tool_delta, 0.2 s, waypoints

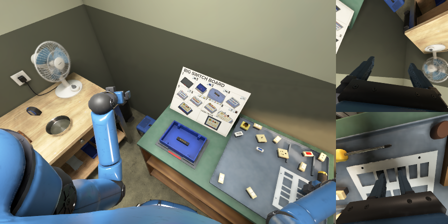R 653 836 105, 0 100 0, -56 0 -83, 34. L -243 535 502, -7 62 78, -100 0 -9, 94. Base. Camera 854, 0 80 60, 100 0 0

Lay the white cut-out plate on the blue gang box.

R497499467500500501466 L500500500
